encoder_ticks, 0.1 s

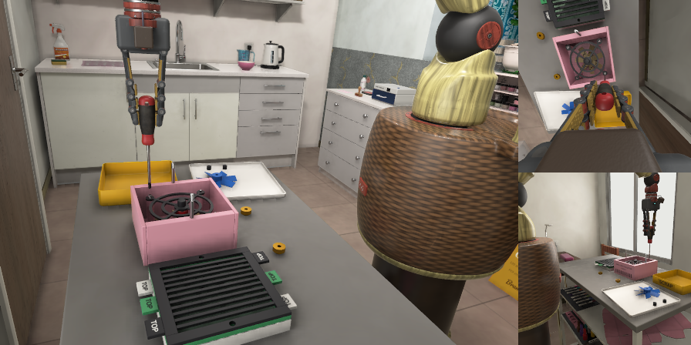R joints -10 30 25 70 0 55 -95, 707 125 254, 0 0 -100, 96 26 0, 29. Torso joints 366. Camera 510 848 434, -4 -93 -37, -100 2 7
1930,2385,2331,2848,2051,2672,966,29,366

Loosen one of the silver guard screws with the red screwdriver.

1930,2384,2330,2849,2050,2674,1257,21,366
